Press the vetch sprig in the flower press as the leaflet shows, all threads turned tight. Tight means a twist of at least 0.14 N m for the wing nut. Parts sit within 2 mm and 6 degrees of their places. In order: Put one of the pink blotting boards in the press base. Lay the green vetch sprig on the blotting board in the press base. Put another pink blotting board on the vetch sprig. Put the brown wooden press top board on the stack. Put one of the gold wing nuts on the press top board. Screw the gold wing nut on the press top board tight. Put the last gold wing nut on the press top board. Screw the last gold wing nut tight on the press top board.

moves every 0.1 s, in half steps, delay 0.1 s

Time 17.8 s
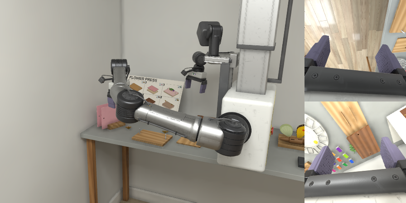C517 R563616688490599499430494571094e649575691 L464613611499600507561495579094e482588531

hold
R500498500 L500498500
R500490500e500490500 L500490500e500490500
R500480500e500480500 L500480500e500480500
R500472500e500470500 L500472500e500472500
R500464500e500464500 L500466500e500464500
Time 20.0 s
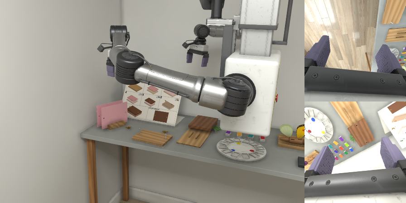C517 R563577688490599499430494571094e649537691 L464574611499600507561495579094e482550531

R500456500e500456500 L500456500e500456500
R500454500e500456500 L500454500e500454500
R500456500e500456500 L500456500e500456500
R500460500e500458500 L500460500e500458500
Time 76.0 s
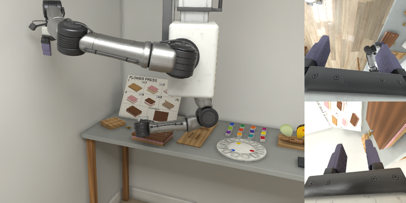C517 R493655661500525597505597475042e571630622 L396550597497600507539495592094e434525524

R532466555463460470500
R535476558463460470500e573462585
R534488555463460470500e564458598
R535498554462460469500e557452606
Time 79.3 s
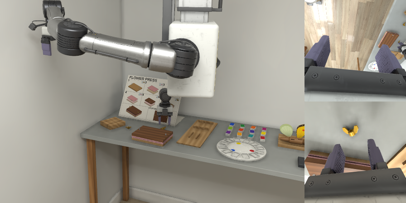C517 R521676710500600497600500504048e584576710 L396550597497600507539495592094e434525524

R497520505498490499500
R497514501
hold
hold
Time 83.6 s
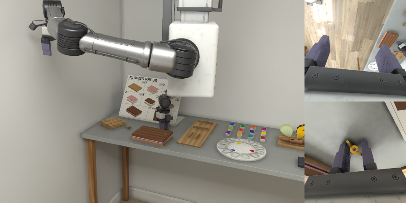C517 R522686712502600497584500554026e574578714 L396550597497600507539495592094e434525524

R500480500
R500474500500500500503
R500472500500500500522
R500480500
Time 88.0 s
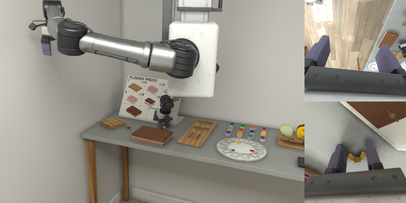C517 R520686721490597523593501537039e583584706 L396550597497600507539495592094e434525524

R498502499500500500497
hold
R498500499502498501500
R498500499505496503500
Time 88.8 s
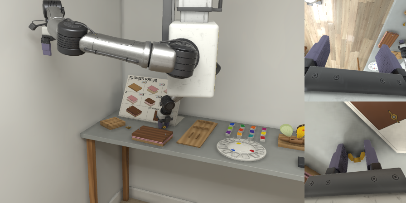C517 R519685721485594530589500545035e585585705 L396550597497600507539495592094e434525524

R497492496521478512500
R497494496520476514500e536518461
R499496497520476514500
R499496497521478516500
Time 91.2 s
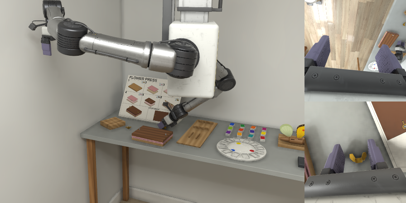C517 R518683719442569544561500579048e602597679 L396550597497600507539495592094e434525524

R500452509486500482500
R500442504481500478500
R500452500483500479500
R498466499488500483500e462434562
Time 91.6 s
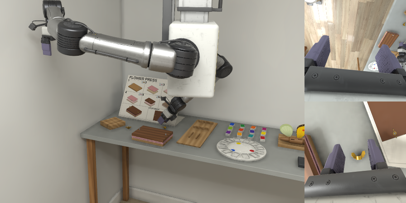C517 R518676719450577539562501579048e598579698 L396550597497600507539495592094e434525524

R499478497490500484500e481462531
R499480502486500482500e499486506
R498482504481500475500e498494504
R500488500474500466500e477488520
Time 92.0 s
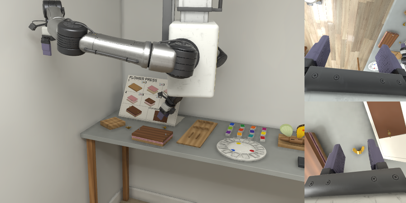C517 R518668720463588529562500579048e593570706 L396550597497600507539495592094e434525524

R498504499471498462500e445482543
R498524499470498464500
R500542500475500468500e408492550
R499550502481502475500
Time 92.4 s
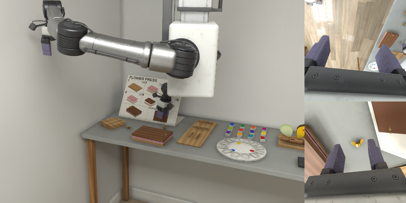C517 R518669719487599510561500579048e582566714 L396550597497600507539495592094e434525524

R500544500487502485500
R502530501494500493500
R503516499
hold
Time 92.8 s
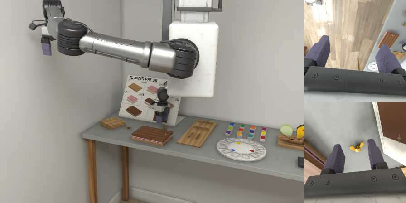C517 R518678720499600500561500579048e572570718 L396550597497600507539495592094e434525524

R499500502500500500500
hold
hold
R501506498
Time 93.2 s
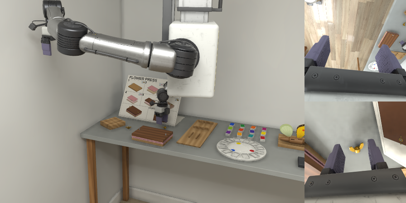C517 R518679720500600500561500579048e572571718 L396550597497600507539495592094e434525524

R501512498
R501522498500502500500
R500528500
R500526500
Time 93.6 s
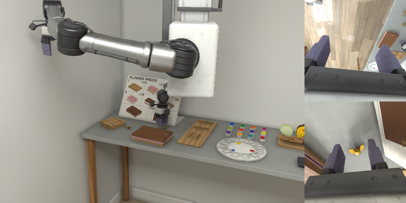C517 R518680720500600500561500579048e572573717 L396550597497600507539495592094e434525524

R500522500
R500518500
R500512500
hold
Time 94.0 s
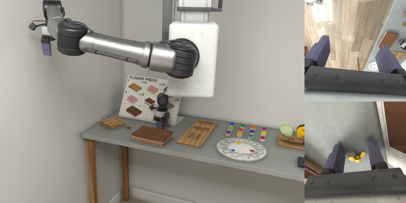C517 R518686720500600500562500579048e572579714 L396550597497600507539495592094e434525524

hold
R500502500500500500496
hold
hold
R500502500500500500496
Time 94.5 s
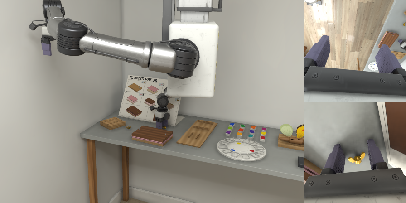C517 R518687720500600500562500579044e572579714 L396550597497600507539495592094e434525524

hold
R500502500500500500496
hold
R500502500500500500496
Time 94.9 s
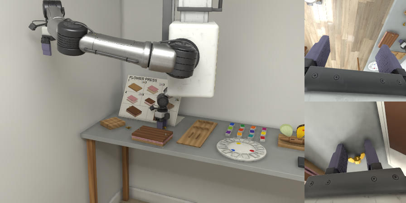C517 R518687720500600500562500579036e572579714 L396550597497600507539495592094e434525524

hold
R500502500500500500496
hold
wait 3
R500482500
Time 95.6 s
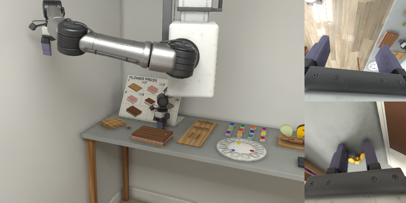C517 R518687720500600500562500579034e572579714 L396550597497600507539495592094e434525524

R502460496
R502434486508498497500e503440521
R504420467515496492500e509434519
R512420437528494487500e512460508
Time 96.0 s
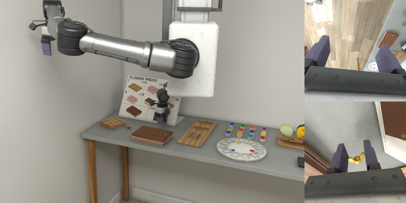C517 R519676718501600504561496579034e572571717 L396550597497600507539495592094e434525524

R516428415540492485500e516498494
R513440405549492494506e524538478
R508452411552492502506e525568465
R501474445533494504500
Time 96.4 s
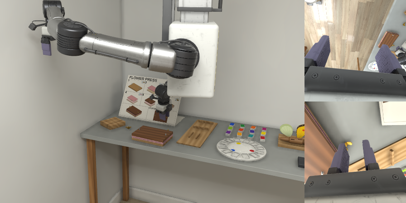C517 R522662700507594535555468577029e576569717 L396550597497600507539495592094e434525524

R498492481512498503496
hold
R500500500500500500496
hold
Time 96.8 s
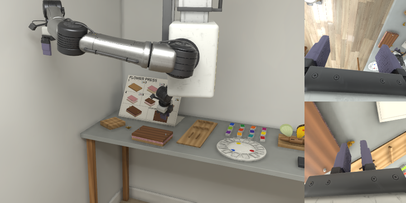C517 R522659695504590544555461574019e578575713 L396550597497600507539495592094e434525524

R500500500500500500496
hold
R500500500500500500534
hold
hold
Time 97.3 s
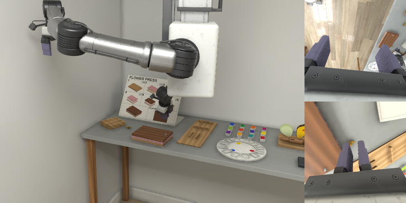C517 R521659695504590544555461574014e578575713 L396550597497600507539495592094e434525524

hold
hold
hold
hold
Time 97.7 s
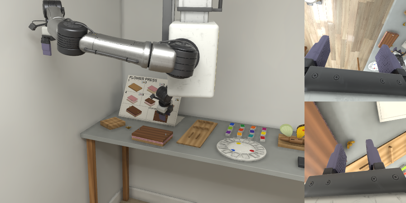C517 R521659695504590544555461574047e578575713 L396550597497600507539495592094e434525524

hold
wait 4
R502494501497508501485
R506490501494518504500
R511496501491528509500
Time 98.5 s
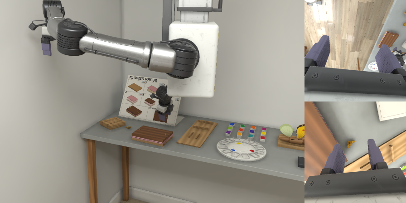C517 R522659695505590542558463572048e578575713 L396550597497600507539495592094e434525524

R513506501489538510500
R514518502486548511500e539516472
R514526502482552514500e546524462
R515530500482554516500e546526458
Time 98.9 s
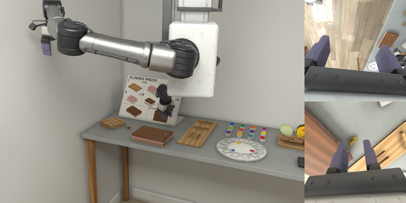C517 R524661696509595531580475554033e584575710 L396550597497600507539495592094e434525524

R515530500482554514500e542526458
R513532501482554514500e541528455
R513532501484554515500
R513528501485550513500
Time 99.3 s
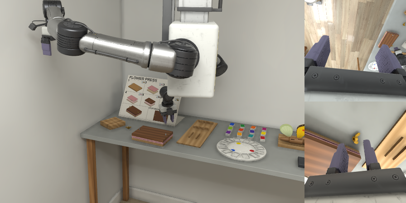C517 R528668696508599514598490519033e594581701 L396550597497600507539495592094e434525524

R511524501485546513500
R508524502489538510500
R508524502489530508500
R504524502493520506500
